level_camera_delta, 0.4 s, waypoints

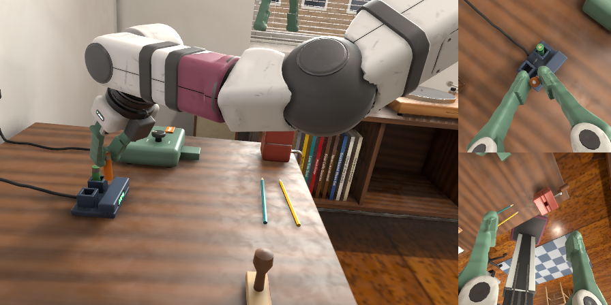R 109 40 815, 0 100 0, 71 0 71, 100. L -178 250 531, -41 85 32, 59 -1 81, 12. Camera 1111, 4 39 92, 100 -10 0

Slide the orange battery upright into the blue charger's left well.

R500500500500500500500 L465518499499497502488
